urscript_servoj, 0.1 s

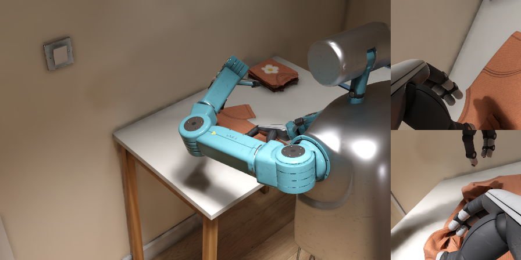R joints 59 42 -83 131 -5 -43 133, 430 34 43, 1 89 -46, 100 -1 0, 36, tips 15 21 124, 21 72 126, 4 73 125. L joints 93 12 -73 86 45 -82 40, 623 3 108, 7 16 -98, -90 43 0, 40, tips 15 -19 124, 21 -74 126, 4 -75 125. Torso joints 180. Base. Camera -419 1008 1097, 60 -52 -60, -66 -75 0
servoj([1.0279, 0.7351, -1.4562, 2.2846, -0.0901, -0.7554, 2.3154]) # right
rq_move(158) # right
set_thumb([0.015, 0.021, 0.124]) # right
set_index([0.021, 0.072, 0.126]) # right
set_middle([0.004, 0.073, 0.125]) # right
servoj([1.6203, 0.2166, -1.2748, 1.5069, 0.7936, -1.4382, 0.7021]) # left
rq_move(148) # left
set_thumb([0.015, -0.019, 0.124]) # left
set_index([0.021, -0.074, 0.126]) # left
set_middle([0.004, -0.075, 0.125]) # left
set_torso([0.180])
set_base([0.000, 0.000, 0.0000])

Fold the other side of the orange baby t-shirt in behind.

servoj([1.0653, 0.7973, -1.4706, 2.3260, -0.0577, -0.7544, 2.3059]) # right
rq_move(159) # right
set_middle([0.004, 0.073, 0.126]) # right
set_thumb([0.015, -0.018, 0.124]) # left
